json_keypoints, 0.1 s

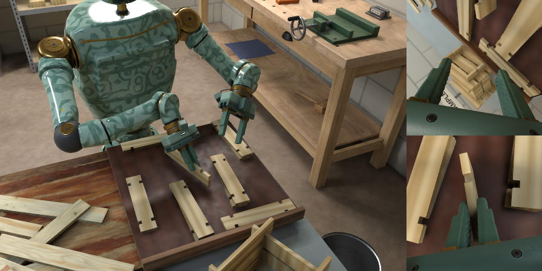R 550 -14 60, 64 10 -76, 16 -99 0, 10. L 593 88 165, 53 -63 -57, 23 76 -61, 57. Base. Camera 1300 -458 856, -67 42 -61, 54 84 0
{"right": {"points": [473.0, -26.4, 151.8, 547.1, 0.2, 60.0, 551.9, -28.9, 60.2]}, "left": {"points": [529.6, 163.3, 233.0, 602.3, 117.1, 141.0, 584.3, 59.0, 188.1]}, "base": [0.0, 0.0, 0.000]}

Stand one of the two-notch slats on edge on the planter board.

{"right": {"points": [471.9, -27.3, 145.7, 546.7, -5.4, 54.0, 550.0, -25.1, 54.0]}, "left": {"points": [529.5, 163.2, 232.9, 602.2, 116.9, 141.0, 584.2, 58.9, 188.2]}, "base": [0.1, 0.1, 0.000]}
